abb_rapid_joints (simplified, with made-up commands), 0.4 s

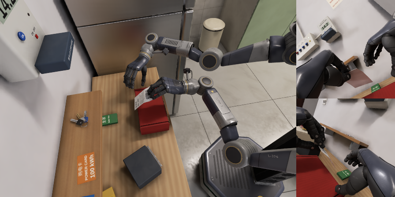R joints 14 71 26 18 49 -89 -79, 690 -182 142, 9 62 -78, 49 66 57, 69, tips 15 5 125, 21 89 125, 4 89 125, -12 90 121, -28 91 108. L joints -30 47 -43 57 -68 -81 87, 615 -113 180, 85 24 -47, -45 -12 -88, 0, tips 14 -41 124, 20 -50 125, 5 -53 125, -12 -48 121, -27 -51 110. Torso joints 493. Base. Camera 541 333 768, 11 -57 -81, -99 -10 -7
T_ROB_R: MoveAbsJ [14.2,70.7,26.3,17.6,48.9,-88.8,-78.7], v10, fine, tool0;
T_ROB_R: g_MoveTo 69.4;
T_ROB_R: Set_thumb [15.1,4.5,124.6];
T_ROB_R: Set_index [21.2,88.8,125.3];
T_ROB_R: Set_middle [4.1,89.0,125.3];
T_ROB_R: Set_ring [-12.2,89.9,121.4];
T_ROB_R: Set_little [-27.7,91.4,108.5];
T_ROB_L: MoveAbsJ [-30.5,47.1,-43.4,57.0,-68.2,-80.6,87.0], v10, fine, tool0;
T_ROB_L: g_MoveTo 0.0;
T_ROB_L: Set_thumb [14.5,-40.6,124.4];
T_ROB_L: Set_index [20.3,-50.2,125.4];
T_ROB_L: Set_middle [4.6,-53.3,124.5];
T_ROB_L: Set_ring [-12.0,-47.8,121.1];
T_ROB_L: Set_little [-27.3,-50.6,109.6];
Set_torso [493.2];
Set_base [0.0,0.0,0.0];

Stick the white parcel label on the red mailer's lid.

T_ROB_R: MoveAbsJ [14.1,70.5,26.4,18.3,48.9,-89.0,-78.4], v10, fine, tool0;
T_ROB_R: g_MoveTo 69.5;
T_ROB_R: Set_thumb [15.3,4.5,124.6];
T_ROB_R: Set_index [21.1,89.0,125.3];
T_ROB_R: Set_middle [4.1,89.4,125.8];
T_ROB_R: Set_ring [-12.3,89.7,121.4];
T_ROB_R: Set_little [-27.7,91.5,108.6];
T_ROB_L: MoveAbsJ [-30.3,46.9,-43.4,57.5,-68.2,-80.7,86.7], v10, fine, tool0;
T_ROB_L: Set_thumb [17.4,-54.7,119.4];
T_ROB_L: Set_index [20.0,-45.6,122.9];
T_ROB_L: Set_middle [4.8,-50.6,122.4];
T_ROB_L: Set_ring [-12.0,-47.6,121.0];
T_ROB_L: Set_little [-27.4,-50.5,109.6];
